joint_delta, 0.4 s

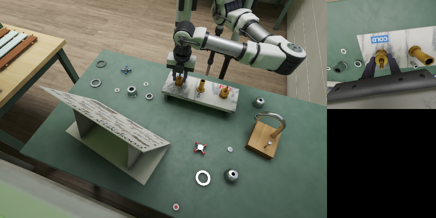R joints -25 91 79 134 82 97 87, 493 -227 111, 0 0 -100, 29 96 0, 34. Torso joints 590. Base. Camera 1040 -330 719, -54 3 -84, 6 100 0

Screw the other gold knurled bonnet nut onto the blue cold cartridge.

R496508505499497489880466 B500500500
